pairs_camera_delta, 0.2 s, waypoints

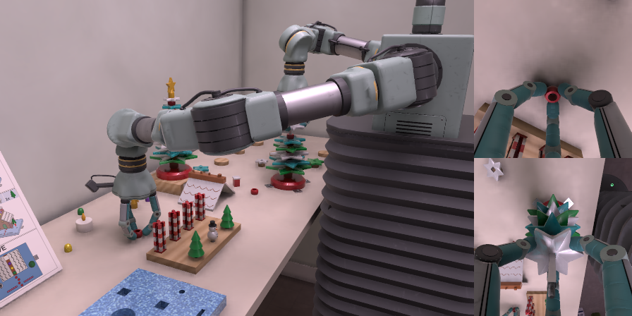R 163 -101 1192, -1 95 31, 56 27 -79, 46, tips 0 -31 146, 27 16 146, -27 16 146. L -231 166 917, -1 95 30, -67 -23 71, 19, tips 0 16 148, 16 -9 147, -16 -9 148. Base. Camera 455, 1 -95 -30

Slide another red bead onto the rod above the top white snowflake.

R: position x=+0 y=+17 z=+6 rotation rx=-0.5 ry=-0.1 rz=+0.0 grip=-15 thumb thumb_x=+0 thumb_y=+11 thumb_z=-3 index index_x=-17 index_y=-8 index_z=-7 middle middle_x=+16 middle_y=-8 middle_z=-6 | L: position x=+0 y=+1 z=+0 rotation rx=+0.5 ry=+0.1 rz=-0.4 grip=-17 thumb thumb_x=+0 thumb_y=-9 thumb_z=-4 index index_x=-11 index_y=+7 index_z=-6 middle middle_x=+12 middle_y=+7 middle_z=-6 | base forward=+0 left=+0 turn_left=+0.0
